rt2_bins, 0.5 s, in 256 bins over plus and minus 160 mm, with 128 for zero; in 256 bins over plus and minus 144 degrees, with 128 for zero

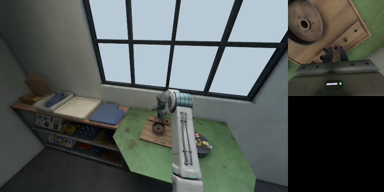R 684 -110 54, 0 0 -100, 90 44 0, 23. Base. Camera 12 137 735, 84 -13 -53, -15 -99 0

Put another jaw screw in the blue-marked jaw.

0 128 127 121 128 128 128 202 128 128 128
